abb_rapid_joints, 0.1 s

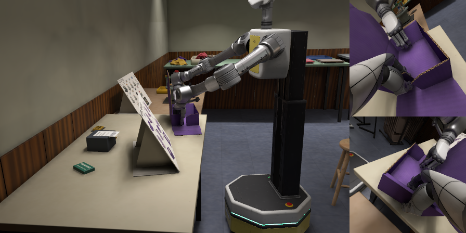R joints 46 45 -60 104 78 -61 -33, 563 -118 803, 0 -10 -99, -2 99 -10, 37, tips 15 29 133, 24 82 135, 6 82 135, -11 83 131. L joints 57 50 -82 105 72 -34 -9, 582 96 798, 1 0 -100, -24 97 -1, 0, tips 17 -40 134, 24 -53 135, 6 -53 133, -11 -52 131. Torso joints 748. Base. Camera 694 1998 1385, -4 -96 -28, -100 5 -3
T_ROB_R: MoveAbsJ [45.6,45.0,-60.1,104.3,77.9,-60.7,-33.4], vmax, fine, tool0;
T_ROB_R: g_MoveTo 36.8;
T_ROB_R: Set_thumb [15.1,28.8,133.4];
T_ROB_R: Set_index [24.3,81.5,135.2];
T_ROB_R: Set_middle [6.2,82.1,134.8];
T_ROB_R: Set_ring [-11.2,82.8,131.3];
T_ROB_L: MoveAbsJ [57.4,49.9,-82.4,105.1,72.3,-33.7,-9.5], vmax, fine, tool0;
T_ROB_L: g_MoveTo 0.0;
T_ROB_L: Set_thumb [16.8,-39.8,133.6];
T_ROB_L: Set_index [24.2,-52.8,135.3];
T_ROB_L: Set_middle [6.4,-53.0,133.1];
T_ROB_L: Set_ring [-11.1,-52.0,131.1];
Set_torso [748.3];
Set_base [0.0,0.0,0.0];

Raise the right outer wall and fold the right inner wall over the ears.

T_ROB_R: MoveAbsJ [45.7,45.2,-60.0,104.2,78.4,-60.8,-33.7], vmax, fine, tool0;
T_ROB_R: g_MoveTo 21.0;
T_ROB_R: Set_thumb [15.0,40.8,130.4];
T_ROB_R: Set_index [24.3,75.2,134.3];
T_ROB_R: Set_middle [6.2,78.1,133.8];
T_ROB_R: Set_ring [-11.2,80.8,131.3];
T_ROB_L: MoveAbsJ [56.7,49.2,-82.9,103.6,72.7,-33.0,-10.6], vmax, fine, tool0;
T_ROB_L: Set_thumb [20.6,-71.8,119.3];
T_ROB_L: Set_index [19.9,-35.4,126.8];
T_ROB_L: Set_middle [5.5,-47.4,130.7];
T_ROB_L: Set_ring [-11.0,-48.1,129.3];
Set_torso [747.3];
Set_base [-0.1,0.0,0.0];
